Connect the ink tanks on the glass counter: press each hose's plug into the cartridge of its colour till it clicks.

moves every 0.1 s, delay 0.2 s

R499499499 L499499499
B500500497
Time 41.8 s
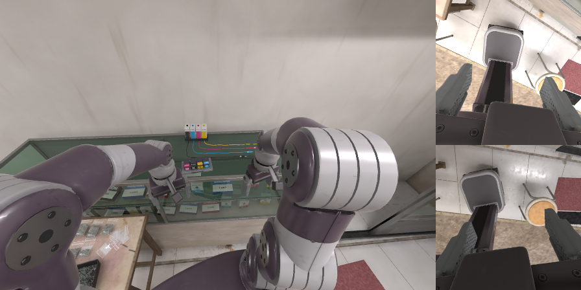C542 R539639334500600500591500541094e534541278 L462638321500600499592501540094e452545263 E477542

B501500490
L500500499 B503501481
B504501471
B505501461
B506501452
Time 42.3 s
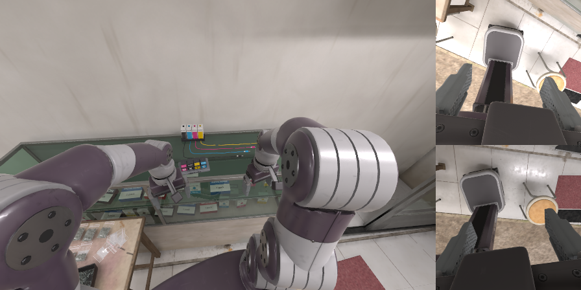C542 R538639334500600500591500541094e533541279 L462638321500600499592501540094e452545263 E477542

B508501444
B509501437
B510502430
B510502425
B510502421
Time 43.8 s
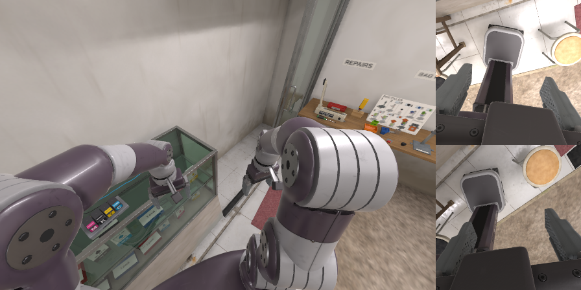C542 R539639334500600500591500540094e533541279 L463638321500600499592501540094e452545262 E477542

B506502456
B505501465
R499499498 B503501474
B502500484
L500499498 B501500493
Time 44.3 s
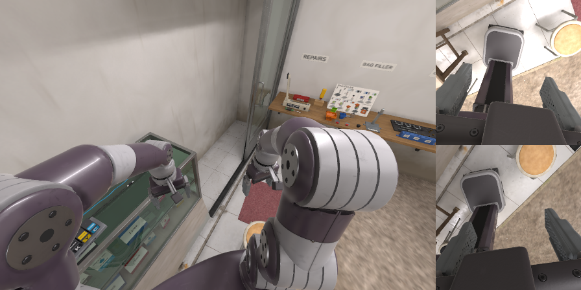C542 R539639334500600500591500540094e533541279 L462638321500600499592501540094e452545263 E477542

B501501493
B501504485
B501506474
B502508463
B503510453
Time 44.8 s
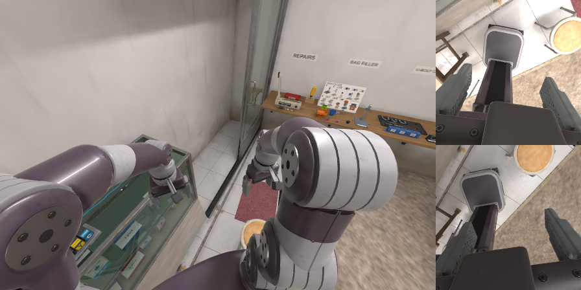C542 R538639334500600500591500541094e533541279 L462638321500600499592501540094e451545263 E477542

B504512444
B505514437
B506515430
B506516424
B506517421
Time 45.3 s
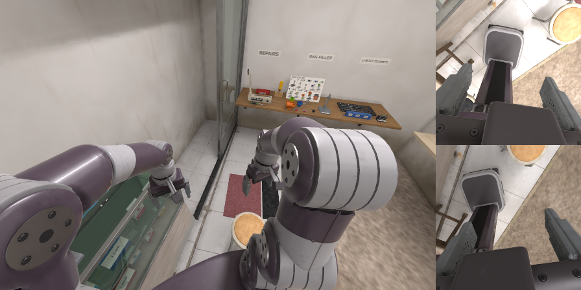C542 R538639334500600500591500541094e533541280 L462638321500600499592501540094e452545262 E477542

B506517419
B506517418
B506517418
B506517420
B506516424
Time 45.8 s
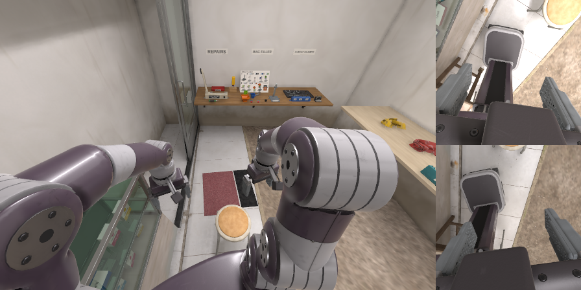C542 R539639334500600500591500540094e534541279 L463638321500600499592501540094e452545263 E477542

B506515429
B505514435
B504513443
B504511451
B503508461
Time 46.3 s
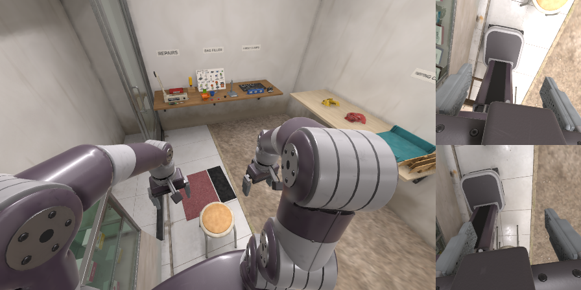C542 R539639334500600500591500540094e534541279 L463638321500600499592501540094e452545262 E477542

B502506471
B501504482
B501502492
hold
hold
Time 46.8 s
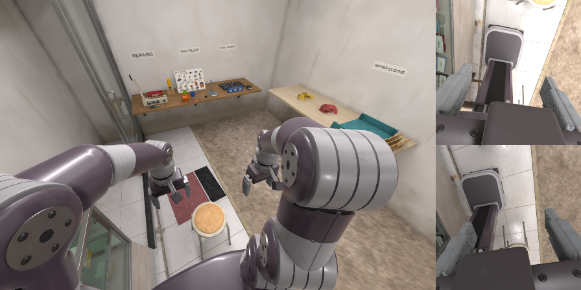C542 R539639334500600500591500540094e534541279 L463638321500600499592501540094e452545263 E477542

E501500
E513501
E536503
E566506
E596509
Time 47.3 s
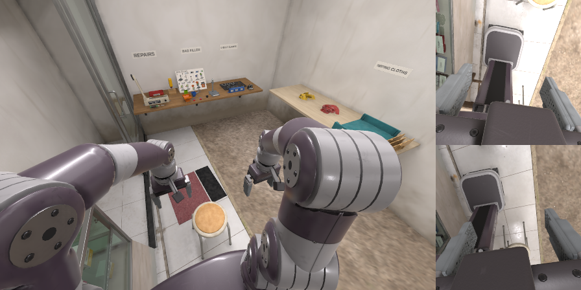C542 R541639333500600500592500538094e535541278 L465638322500600499593501538094e453545264 E478542

E623512
E645514
E660515
E668515
E668515
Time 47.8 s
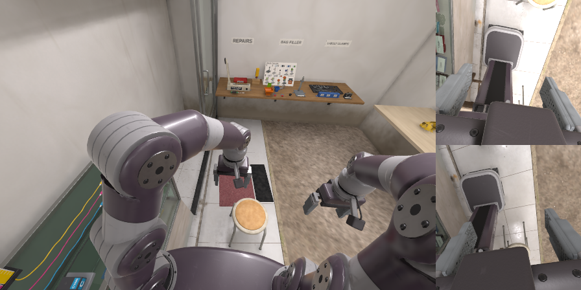C545 R592638296500600500598500482094e557540252 L522637328499600499598501482094e481543286 E511545

E659515
E642513
E619511
E590508
E558505
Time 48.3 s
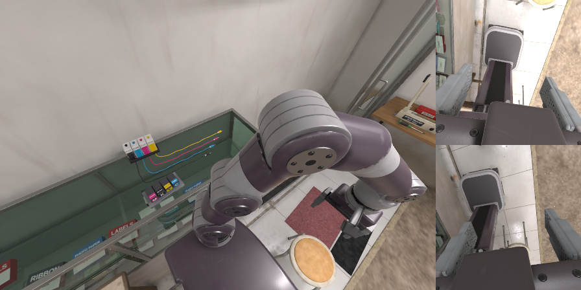C550 R613636206500600500552500415094e557538204 L590635280499600500552501415094e531542283 E559550

hold
hold
hold
hold
hold
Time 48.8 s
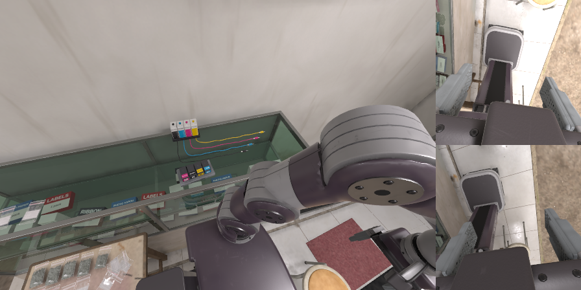C551 R604636179500600500529500404094e549538191 L600635256499600500528501404094e544541274 E574551

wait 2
L500500502500499500500
L502501505499497500500
L507503510498492501500
L512506516496487502500
L517509524495482503500
L521511532494477503500
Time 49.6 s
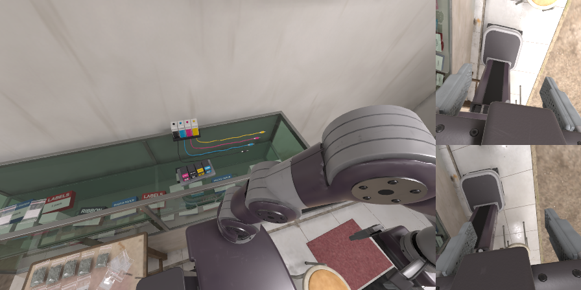C551 R603636179500600500528500404094e549538191 L602635258498600499533499406094e546542275 E574551

L524513540493473502500
L525516549491468502500
L525518559490464502500
L524520570489461502500
L520523581489458501500
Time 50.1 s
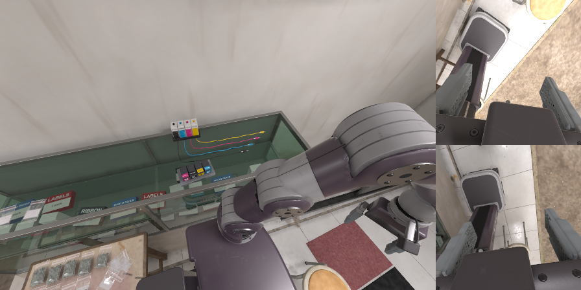C551 R603636179500600500528500404094e549538191 L613642275496599485571492430094e557547283 E574551

L513525591488455500500
L504526599488453498500
L493526605488452497500
L481527609488452496500
L468528610489452495500
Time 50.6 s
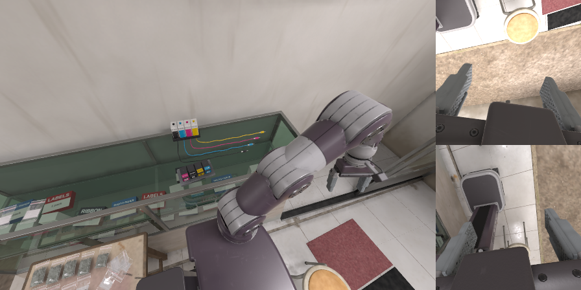C551 R603636178500600500528500404094e548538190 L622654318514593466599486502094e565559310 E574551

L455528607490452495500
L443527601490454494500
L434526593491456493500
L428525583493459493500
L425523571494462493500
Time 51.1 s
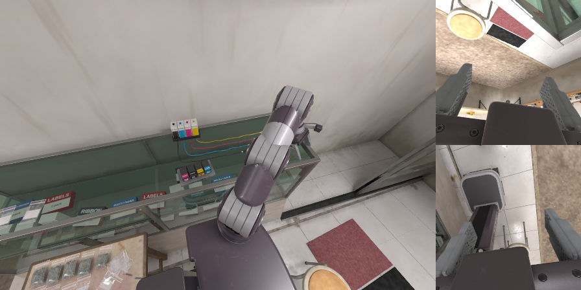C551 R603636178500600500528500404094e549538190 L604669373549583473561489578094e550576342 E574551

Re500499500 L426520558495465494500e449527518
L430517546496470494500
L439514535498475495500
L449512525498480496500
L462509517499485497500
